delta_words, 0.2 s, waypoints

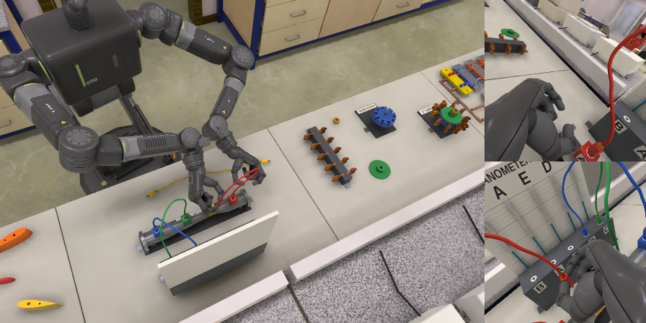R 4 987 431, 77 50 -40, -46 0 -89, 2, tips 17 35 106, 18 58 107, 6 45 62, -10 43 56, -22 42 51. L 92 1027 517, 6 49 -87, -100 -1 -8, 13, tips 18 -27 106, 17 -67 107, 6 -43 74, -10 -40 66, -21 -39 59. Base. Camera 1120, 6 86 51, 100 -7 0

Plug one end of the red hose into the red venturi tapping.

R right 30 up 10 near 60 cw 2 close 1t502517491i503484491m500499501r500500500l500500500 L right 4 down 2 near 4 cw 1 open 1t500499501i500500500m500500501r500500499l500500499 B500500500
